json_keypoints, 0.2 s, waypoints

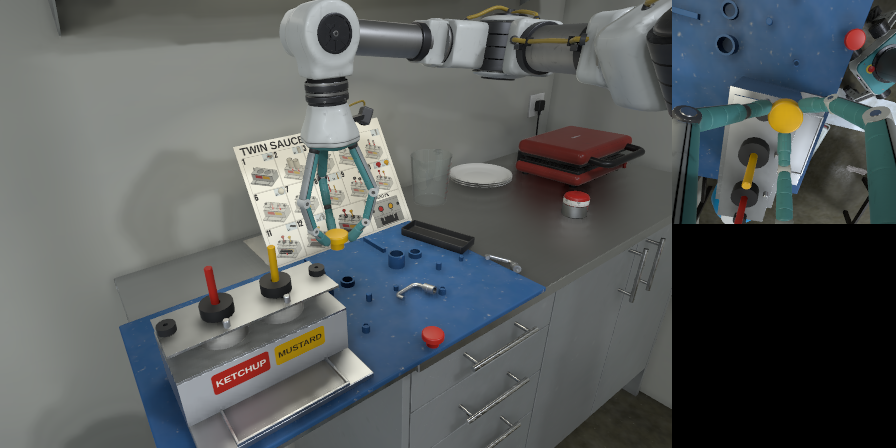R 388 -408 215, 0 0 -100, -29 96 0, 31, tips 0 -20 199, 20 12 199, -19 12 199. Base. Camera 381 203 525, 1 -90 -43, -100 2 -6
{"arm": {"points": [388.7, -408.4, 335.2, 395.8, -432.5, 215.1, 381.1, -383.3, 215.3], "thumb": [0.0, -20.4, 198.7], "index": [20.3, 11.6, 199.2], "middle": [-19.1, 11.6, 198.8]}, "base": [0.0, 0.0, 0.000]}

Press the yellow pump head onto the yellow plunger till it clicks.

{"arm": {"points": [443.0, -387.3, 363.6, 448.4, -405.0, 243.6, 437.8, -369.7, 243.6], "thumb": [0.0, -7.5, 195.2], "index": [2.6, 2.0, 193.5], "middle": [-3.1, 1.8, 193.4]}}
